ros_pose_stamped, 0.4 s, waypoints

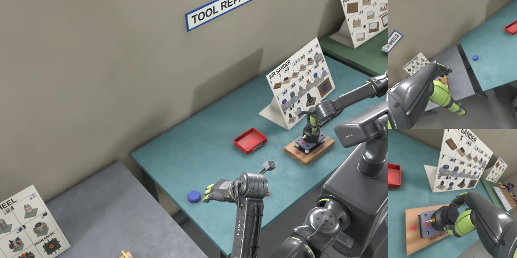R 391 -345 998, 0 0 -100, 66 -75 0, 46, tips 15 17 124, 24 78 125, 6 78 125, -10 40 63, -21 39 57. L 290 341 1248, 0 0 -100, -100 0 0, 96, tips 15 12 123, 21 -106 124, 4 -106 125, -13 -107 122, -28 -104 102. Base. Camera -199 862 2266, 55 -47 -69, -72 -69 -10
right_pose: {position: {x: 0.3914, y: -0.3450, z: 0.9975}, orientation: {x: 0.936, y: 0.351, z: 0.000, w: 0.002}}
right_gripper: {position: 0.0456}
right_thumb: {thumb_x: 0.0151, thumb_y: 0.0172, thumb_z: 0.1243}
right_index: {index_x: 0.0243, index_y: 0.0777, index_z: 0.1253}
right_middle: {middle_x: 0.0064, middle_y: 0.0779, middle_z: 0.1253}
right_ring: {ring_x: -0.0097, ring_y: 0.0400, ring_z: 0.0629}
right_little: {little_x: -0.0214, little_y: 0.0395, little_z: 0.0566}
left_pose: {position: {x: 0.2903, y: 0.3406, z: 1.2484}, orientation: {x: 0.707, y: -0.707, z: -0.001, w: 0.001}}
left_gripper: {position: 0.0960}
left_thumb: {thumb_x: 0.0151, thumb_y: 0.0120, thumb_z: 0.1231}
left_index: {index_x: 0.0211, index_y: -0.1057, index_z: 0.1242}
left_middle: {middle_x: 0.0040, middle_y: -0.1062, middle_z: 0.1253}
left_ring: {ring_x: -0.0126, ring_y: -0.1069, ring_z: 0.1215}
left_little: {little_x: -0.0282, little_y: -0.1044, little_z: 0.1022}
base: {forward: 0.0000, left: 0.0000, turn_left: 0.000}

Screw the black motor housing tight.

right_pose: {position: {x: 0.3921, y: -0.3439, z: 0.9965}, orientation: {x: 0.997, y: -0.082, z: 0.001, w: 0.002}}
right_gripper: {position: 0.0309}
right_thumb: {thumb_x: 0.0171, thumb_y: 0.0392, thumb_z: 0.1193}
right_index: {index_x: 0.0220, index_y: 0.0638, index_z: 0.1234}
right_middle: {middle_x: 0.0063, middle_y: 0.0650, middle_z: 0.1223}
right_ring: {ring_x: -0.0097, ring_y: 0.0400, ring_z: 0.0590}
right_little: {little_x: -0.0203, little_y: 0.0407, little_z: 0.0540}
left_pose: {position: {x: 0.2911, y: 0.3411, z: 1.2481}, orientation: {x: 0.707, y: -0.707, z: 0.000, w: 0.002}}
left_thumb: {thumb_x: 0.0150, thumb_y: 0.0120, thumb_z: 0.1231}
base: {forward: 0.0001, left: 0.0000, turn_left: 0.000}
